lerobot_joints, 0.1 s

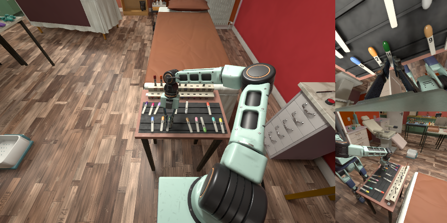R joints 31 80 69 97 120 -76 65, 427 133 25, -37 6 -93, -16 -99 0, 13. Torso joints 438. Base. Camera -6 135 714, 61 0 -80, 0 -100 0
{"j1.pos": 31.5, "j2.pos": 80.0, "j3.pos": 69.0, "j4.pos": 97.5, "j5.pos": 119.5, "j6.pos": -76.3, "j7.pos": 65.4, "grip.pos": 9, "t1.pos": 438.4, "forward.pos": 0.0, "left.pos": 0.0, "turn_left.pos": 0.0}

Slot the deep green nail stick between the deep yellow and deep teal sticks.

{"j1.pos": 31.7, "j2.pos": 78.7, "j3.pos": 69.3, "j4.pos": 99.2, "j5.pos": 118.8, "j6.pos": -75.6, "j7.pos": 66.4, "grip.pos": 6, "t1.pos": 438.4, "forward.pos": 0.1, "left.pos": 0.0, "turn_left.pos": 0.0}
